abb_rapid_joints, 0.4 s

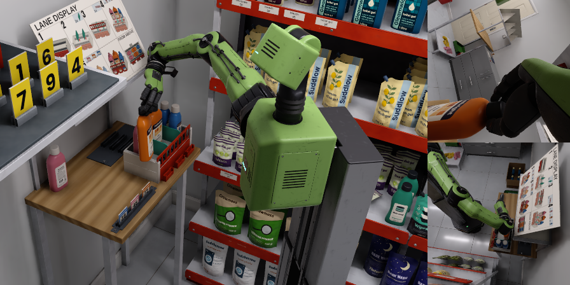R joints -44 95 46 103 17, 330 -554 1159, 50 38 -78, -15 92 35, 26, tips 14 23 124, 24 62 126, 6 64 126, -11 43 56. Torso joints 852. Base. Camera 462 973 2125, -20 -79 -58, -98 19 7
MoveAbsJ [-43.9,95.3,46.4,102.9,17.0], vmax, fine, tool0;
g_MoveTo 25.6;
Set_thumb [14.4,22.7,124.4];
Set_index [23.7,62.5,125.6];
Set_middle [6.0,64.2,125.5];
Set_ring [-10.7,43.4,55.5];
Set_torso [851.6];
Set_base [0.0,0.0,0.0];

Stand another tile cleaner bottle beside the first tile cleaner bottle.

MoveAbsJ [-46.7,92.2,27.0,112.7,18.4], vmax, fine, tool0;
g_MoveTo 10.5;
Set_thumb [16.1,42.0,120.3];
Set_index [22.1,52.2,122.9];
Set_middle [5.5,56.0,122.2];
Set_ring [-10.3,42.9,55.9];
